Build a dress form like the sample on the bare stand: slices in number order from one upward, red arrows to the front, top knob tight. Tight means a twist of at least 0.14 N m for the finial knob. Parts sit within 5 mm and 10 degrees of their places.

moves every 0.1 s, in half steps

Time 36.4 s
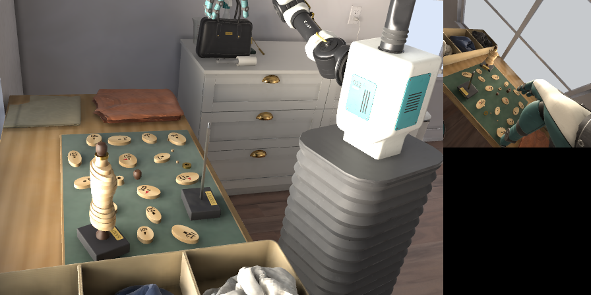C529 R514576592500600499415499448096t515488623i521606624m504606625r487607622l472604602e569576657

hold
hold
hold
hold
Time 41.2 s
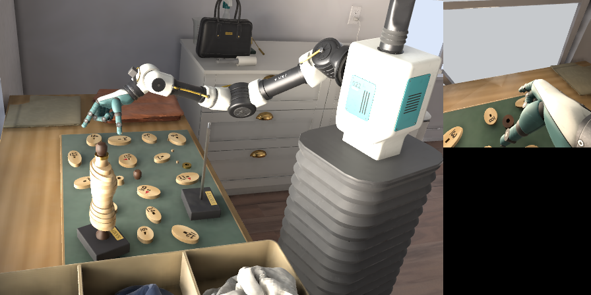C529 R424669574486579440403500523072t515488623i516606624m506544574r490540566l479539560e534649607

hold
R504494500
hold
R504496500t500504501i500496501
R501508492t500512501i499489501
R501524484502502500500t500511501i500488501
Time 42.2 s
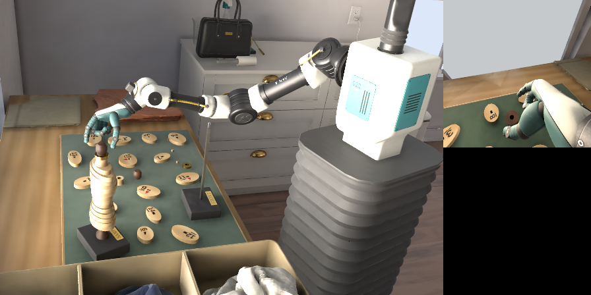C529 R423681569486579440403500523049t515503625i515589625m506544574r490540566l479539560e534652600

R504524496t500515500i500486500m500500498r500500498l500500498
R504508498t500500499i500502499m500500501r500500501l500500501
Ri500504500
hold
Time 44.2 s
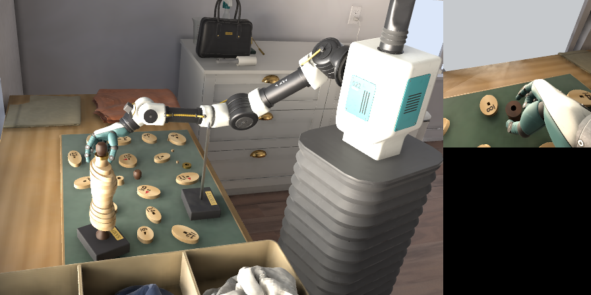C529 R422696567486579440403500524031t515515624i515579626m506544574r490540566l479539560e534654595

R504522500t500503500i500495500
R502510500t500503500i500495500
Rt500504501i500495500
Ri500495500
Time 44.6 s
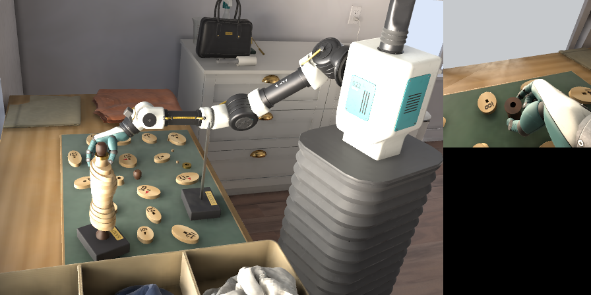C529 R422699567486579441403500524025t515519624i515573626m506544574r490540566l479539560e534654593

Rt500504500i500495500
Rt500505500i500495500
Rt500505500i500495500
Rt500505500i500495500
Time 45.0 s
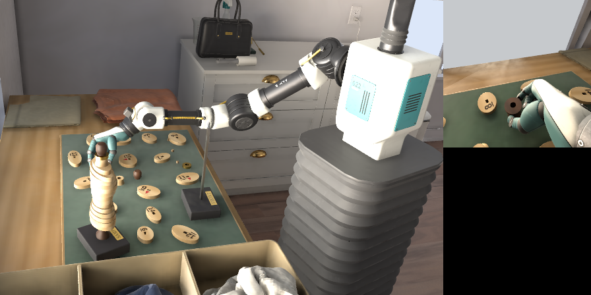C529 R422699567486579441403500524016t515524625i516567626m506544574r490540566l479539560e534654593

Rt500505500i500494500
Rt500505500i500494500
Rt500505500i500494500
Rt499505500i500494500
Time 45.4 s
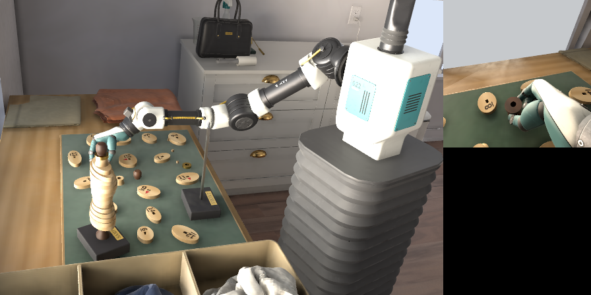C529 R422699567486579441403500524009t515529625i516561626m506544574r490540566l479539560e534654593

Rt500503499i500496499
R504496500t500508497i501492497m500500498r500500498l500500499
Rt501514496i502487495m500500497r500500497l501500497
Rt501516496i502486495
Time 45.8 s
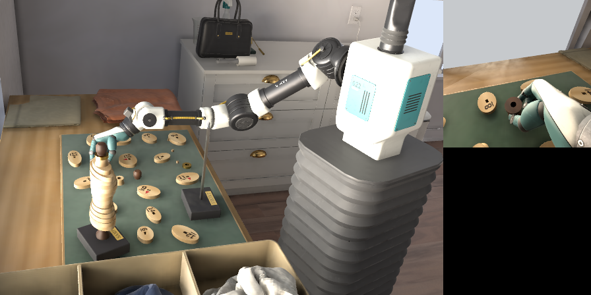C529 R422699567486579441403500524008t515529624i516560625m506544572r490540564l479539558e534654593

Rt501516496m500500497r500500497l501501497
Ri502486495m500500497r500500497l501500498
Rm500500497l500500498
Rm500500497r500500497l500500498
hold
Rm500500497r500501497l500501498
hold
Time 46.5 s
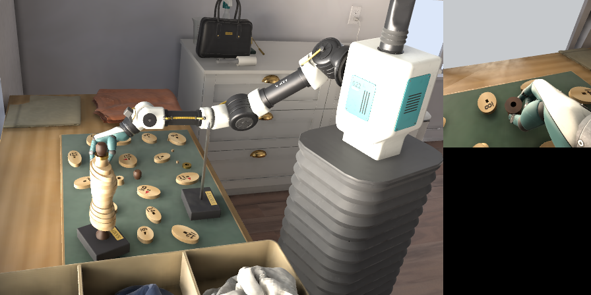C529 R422699567486579441403500524007t515530625i516560625m506544567r490540559l479540554e534654593

R504486498
R506468498500498500500t502515495m500500497r500501498l500501498
R518444495500490500500
R535422489500480500500
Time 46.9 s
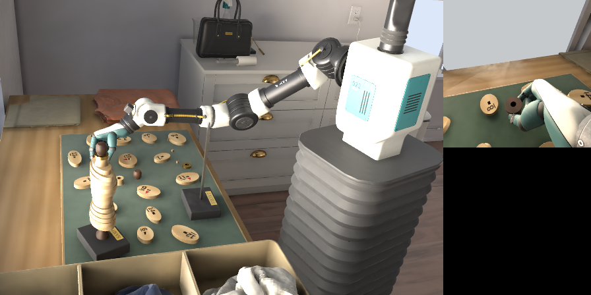C529 R423694567487579440402500522007t515530624i516560625m506544564r490541557l478541551e534654596

R557408479500470500500m500501499r499501499
R576404472500466500500
R589408465500462500500
R597412462498460500500
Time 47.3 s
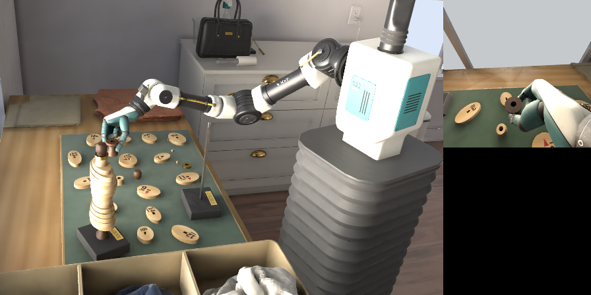C529 R434679562497579439400500504008t515530624i516560625m506545563r490542556l478541551e539654608

R597414460498460500500
R597414460500460498500
R597414460500460498500
R599412460500460498500
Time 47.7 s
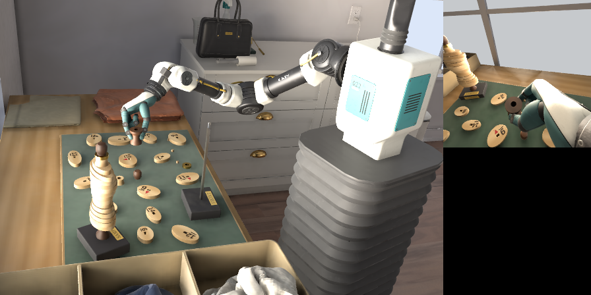C529 R452663554513579441402500478008t515530624i516560625m506545563r490542556l478541551e541650619

R601414460498460500500
R599412460498462500500
R599414460500462498500
R599412458500460498500
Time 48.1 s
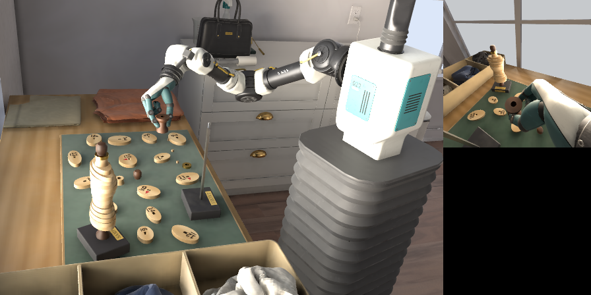C529 R472647546527579446411500454008t515530624i516560625m506545563r490542556l478541551e540642626

R597414458500460498500
R597414458498462500500
R585426463498468500500
R570442470498478500500
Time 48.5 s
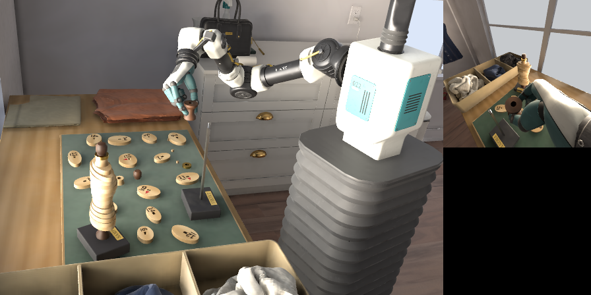C529 R490631538540579455425500433008t515530624i516560625m506545563r490542556l478541551e535639624

R547464480500488498500
R523482490
R508492497
hold
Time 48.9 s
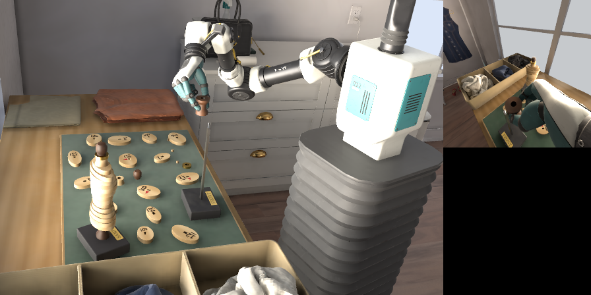C529 R498626535544579458431500428008t515530624i516560625m506545563r490542556l478541551e534639621

hold
hold
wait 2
R502498496
hold
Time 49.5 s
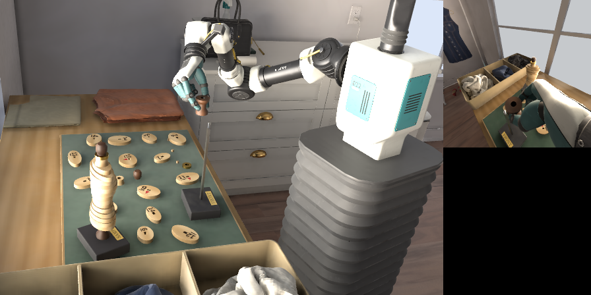C529 R498626535544579458431500428008t515530624i516560625m506545563r490542556l478541551e534639621

hold
hold
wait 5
R513496489
R522496478
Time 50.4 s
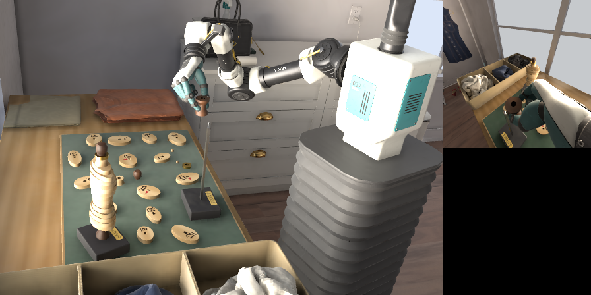C529 R498626534545579458431500428008t515530624i516560625m506545563r490542556l478541551e533640620

R530496471
R530498471
R522502480
R515504489
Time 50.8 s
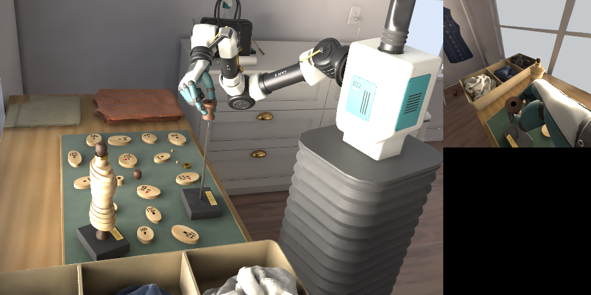C529 R503626529544579458431500428008t515530624i516560625m506545563r490542556l478541551e533645614

R508504495
R504502498
hold
hold
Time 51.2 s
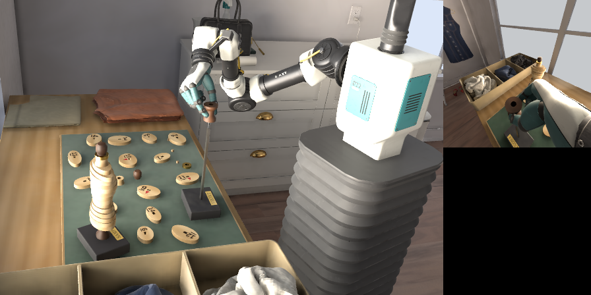C529 R504627529545579458431500428008t515530624i516560625m506545563r490542556l478541551e534646613

hold
R504498498
R504500498
R504502498
R502502498
R502502498
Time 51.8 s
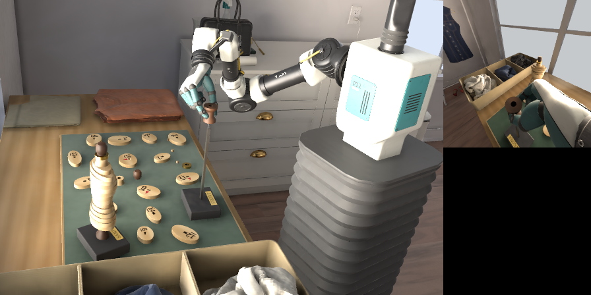C529 R504628528544579458431500428008t515530624i516560625m506545563r490542556l478541551e534647613

R502504498
R504504500
R504504500
R504504500
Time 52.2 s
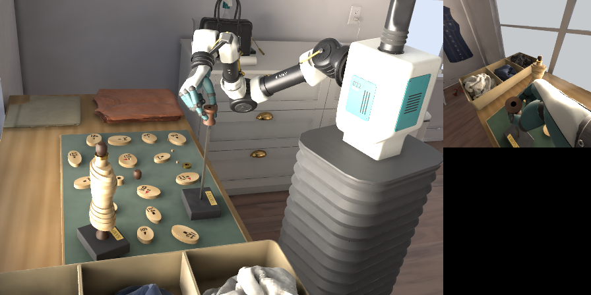C529 R504629528545579458431500428008t515530624i516560625m506545563r490542556l478541551e535647614

R502506498
R502506498
hold
hold
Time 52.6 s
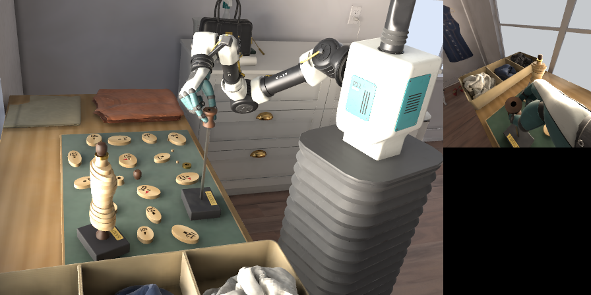C529 R503631528545579458431500428008t515530624i516560625m506545563r490542556l478541551e536648614

hold
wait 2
R504500498
R504504500
R504510500
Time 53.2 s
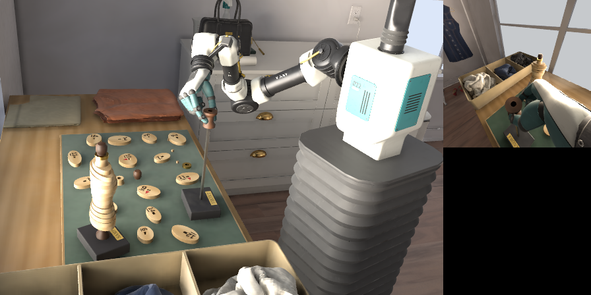C529 R504632529545579458431500428008t515530624i516560625m506545563r490542556l478541551e536648614

R502514500t501514496i503485495r500501500
R502524498
R504538498
R504558498
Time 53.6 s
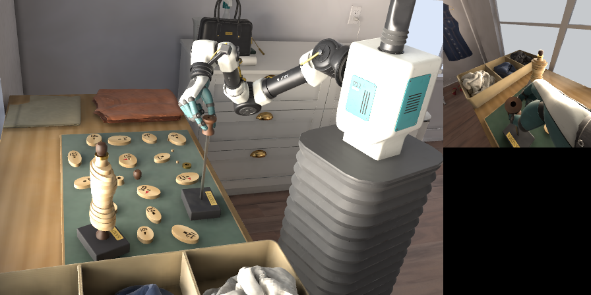C529 R504638528545579458431500428008t515530624i517560626m506545563r490543556l478541551e539650615

R504578500
R502594498
R502604498
R502606498
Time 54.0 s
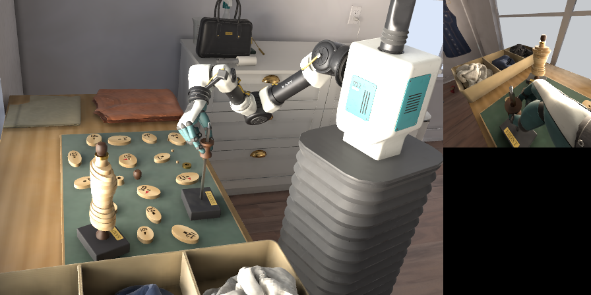C529 R504655528545579457431500428008t515530624i517560626m506545563r490543556l478541551e548659615

R504608500
R504610500
R504606498
R504596498
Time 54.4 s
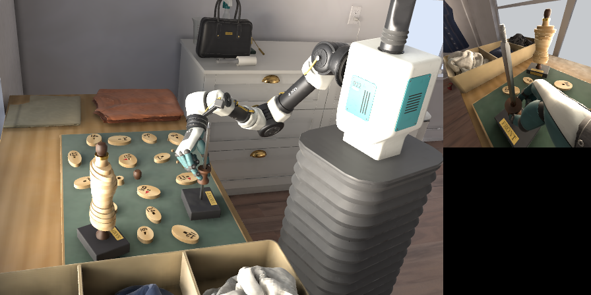C529 R504679528545579457431500428008t515530624i517560626m506545563r490543556l478541551e559667612

R502584498
R504560498
R504538498t503514496
R502518500
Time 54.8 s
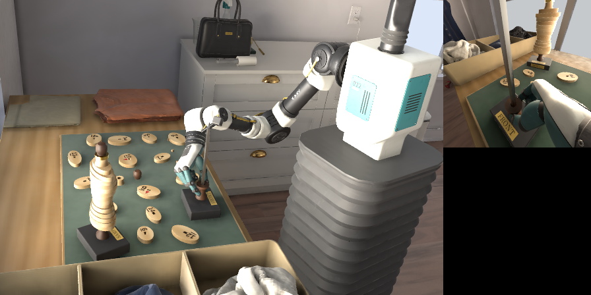C529 R504690528544579458431500428008t514530624i517560626m506545563r490543556l478541551e565671609

R502508500
hold
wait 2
Rt501507498i500492497
Rt501500500i500499500
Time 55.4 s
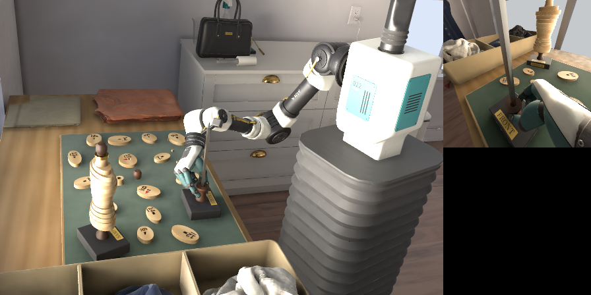C529 R504692529544579458431500428008t515530624i516560626m506545563r490543556l478541551e565671608

Rt500498500i500502500
Rt500496500i500504500
Rt500490500i500512500m500500502r500499502l500499501
R498496502t500478500i500524499m500498506r500497503l501497503
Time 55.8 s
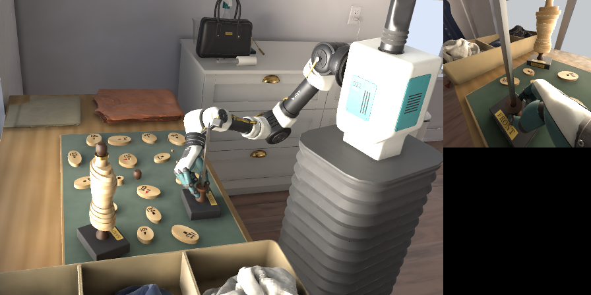C529 R504691529544579458431500428015t515525624i516565626m506545563r490542556l478541551e565671608

R478490522500512502500t500470500i500532500m500500506r500498506l501498505
R452482548502526504500i499526500m500500506l501499503
R432478576504544504500m500500506r500500503l500500502
R423476589506556503500i499504499r500500502l500501503
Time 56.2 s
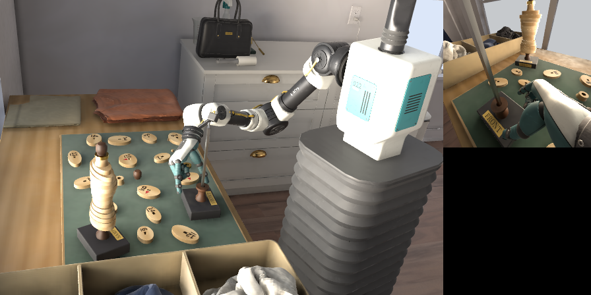C529 R495689537536580452420500440060t515496624i515598626m506544571r490540562l479539555e563666619

R421478593506562503500r500500502
R421480593506564503500r500500502
R421486593506564503500r500500502l500500502
R421492593506564502500r500500502
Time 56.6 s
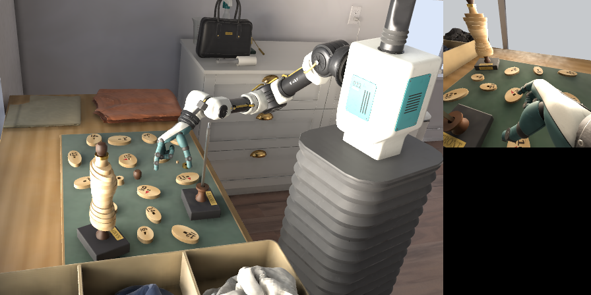C529 R479686556513583445402500478061t515495624i515598625m506544574r490540564l478540558e563654635

R421498593506566502500
R419502595506566502500r500500501
R419506595506566500500
R417506595506566500500l501499500
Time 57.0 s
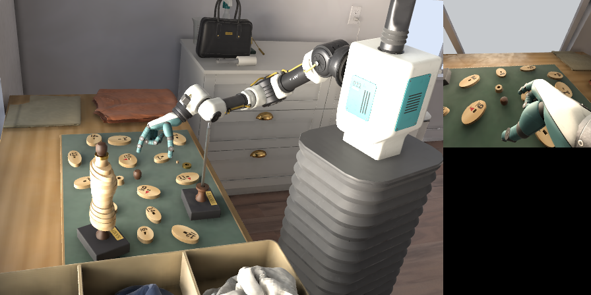C529 R463686575489585448402500520061t515495624i515598625m506544574r490540566l478540559e562651638

R418508597506568500500
R422508599504566498500
R426508602504566498500
R432506604504566498500
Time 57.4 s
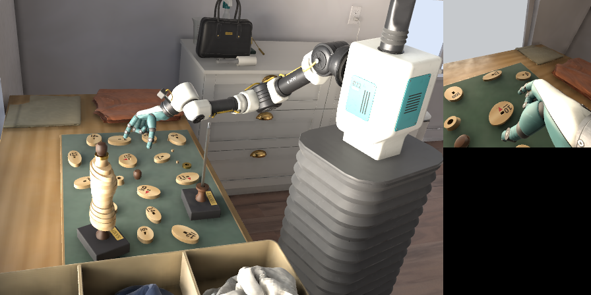C529 R447687595470586459420501560061t515495624i515598625m506544574r490540566l479539560e557654631

R438506605504566498500
R448506601502562498500
R460512581502546500500
R474518556502528500500
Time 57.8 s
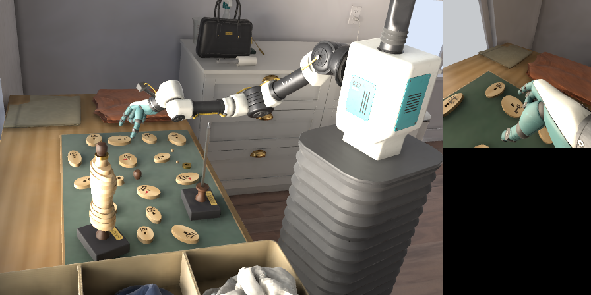C529 R436689616457586474449501586061t515495624i515598625m506544574r490540566l479539560e550655623

R488516529
hold
hold
R504496500500502500500
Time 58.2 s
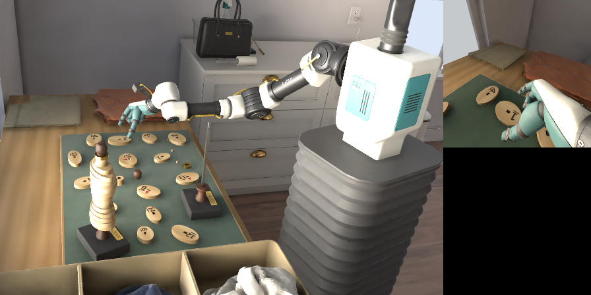C529 R434691620456587477453500588061t515495624i515598625m506544574r490540566l479539560e548656620

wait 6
R502496500
hold
hold
R492506497t500505500i500494500
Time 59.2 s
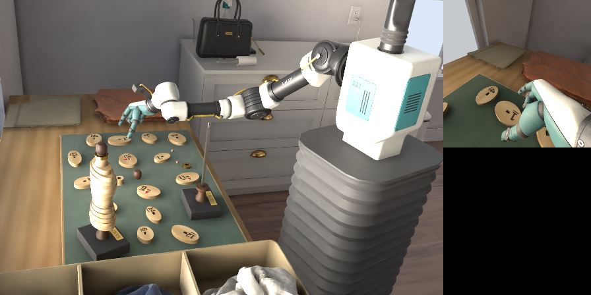C529 R434691620456587477454500589061t515495624i515598625m506544574r490540566l479539560e548656620

R483518493
R479528490t500505500i500495500
R483530491502502500500t500505500i500495500
R492528495t500505500i500494500
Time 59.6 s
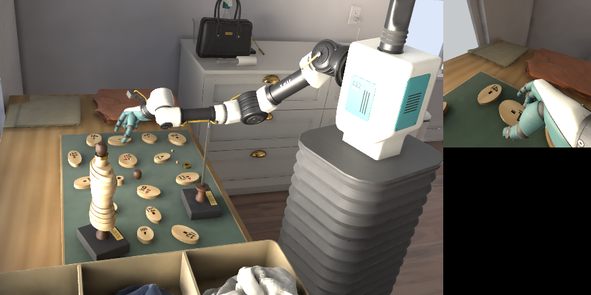C529 R430698619456587478455500589050t515502624i515590625m506544574r490540566l479539560e545657613

R500522498t500505500
R502512500t500505500i500495500
R502504500t500505500i500494500
R502498500t500505500
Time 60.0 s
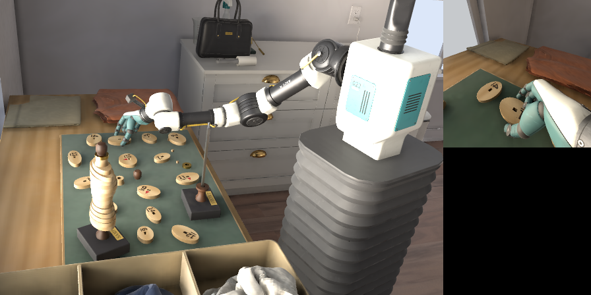C529 R430701619456587478455500589042t515507624i515584625m506544574r490540566l479539560e544658610

Rt500504500i500495500
R504496500t500504500i500495500
Rt500504500i500495500
Rt500501500i500499500
Rt500510499i501490499m500500499r500500499l500501499
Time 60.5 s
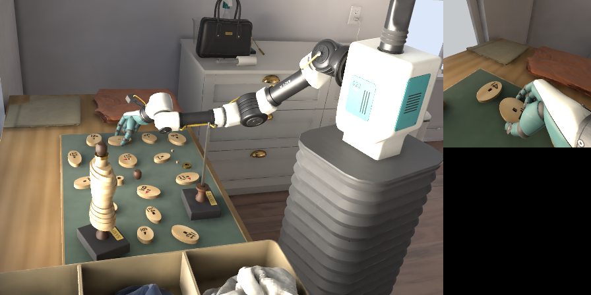C529 R430701619456587478455500589037t515510624i515580625m506544574r490540566l479539560e544658610

Rt501520498i502481497m500500497r500500497l500500497
Rt502526496i503474495l501500497
Rm500500497r500500497l501500497
Rt502528495i503473494m500500497r500500497l501501497
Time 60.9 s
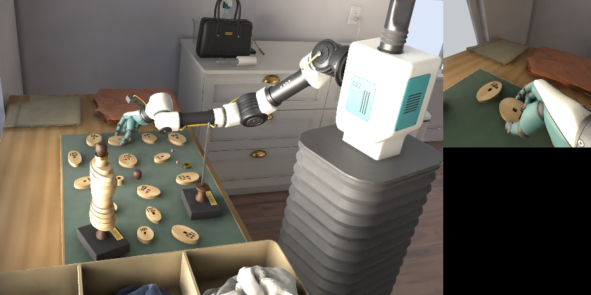C529 R430701619456587478455500589034t515512624i516578625m506544570r490540562l479539556e544658610

Rm500500497
Rm500500497r500500497l500500498
R502496500m500500497r500501497l500500498
hold
Rm500500497r500501498l500501498
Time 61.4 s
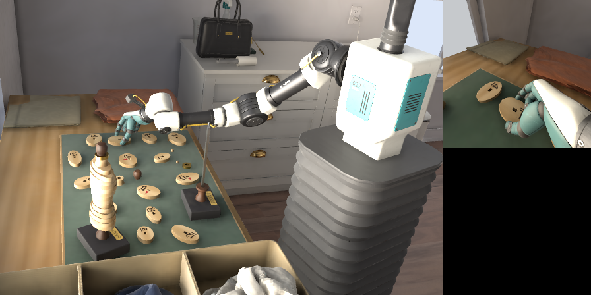C529 R430701619456587478455500589034t515512624i516578625m507544566r490541558l479540553e544658610

hold
Rm500501497r500501498
R504488498
R506472496500498500500l500501499
R511450487500490500500t503528495r499501499
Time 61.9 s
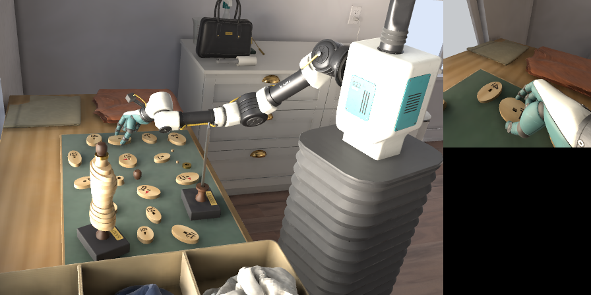C529 R430699618456587478455500589034t515512624i516578625m507545563r490542556l478541551e545658611

R522430472500480502500
R536420453500470502500
R551422434498462500500
R560428421498458498500
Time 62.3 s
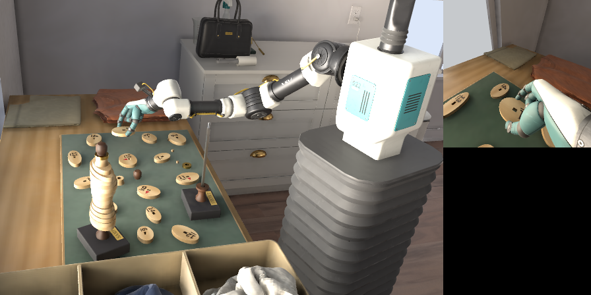C529 R436686610460587470440499580034t516512625i516578625m507545563r490542556l478542551e549655622

R565434412500456498500
R567436408500456500500
R569438408500454500500
R569438408498454500500
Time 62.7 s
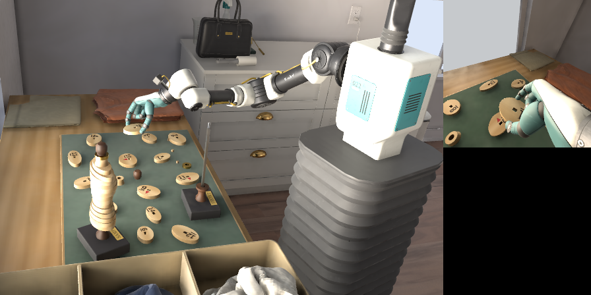C529 R447675594469587462422499562034t516512625i516578625m507545563r490542556l478542551e554649634

R567440410498452500500
R567440408498452500500
R569438408500452498500
R569436410500452498500
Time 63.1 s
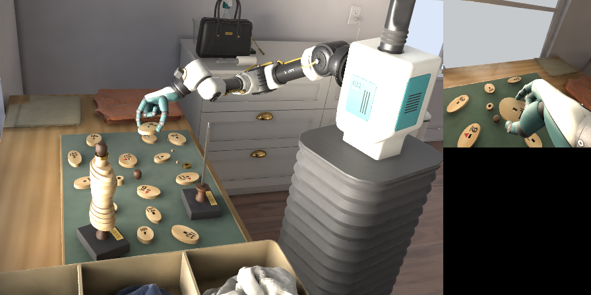C529 R460664576482587453406500535034t516512625i516578625m507545563r490542556l478542551e553640641

R569434414500452500500
R572432418498450500500
R574428422498450500500
R574420428500448500500
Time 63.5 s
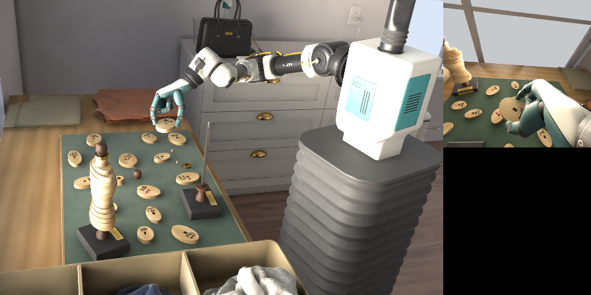C529 R476651558500587451400500499034t516512625i516578625m507545563r490542556l478542551e549630644

R575416434500448500500
R573416440500448500500
R574416444498450500500
R566424448498458498500
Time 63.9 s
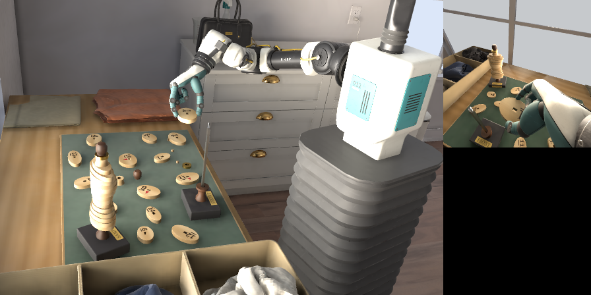C529 R491635546517587454406500465034t516512625i516578625m507545563r490542556l478542551e544625642

R553440460500472498500
R536460471500484500500
R517480487t504528495i502474494r500501500
hold
